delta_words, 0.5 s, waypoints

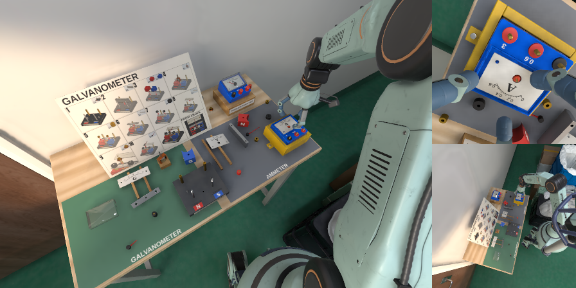R 280 569 470, 0 100 0, -86 -1 -51, 58, tips 0 -37 146, 32 19 146, -32 19 146. Base. Camera 677, 0 85 53, 100 0 0

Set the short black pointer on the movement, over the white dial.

R up 19 tipaway 0 open 1i500500500m500501500 B500500500
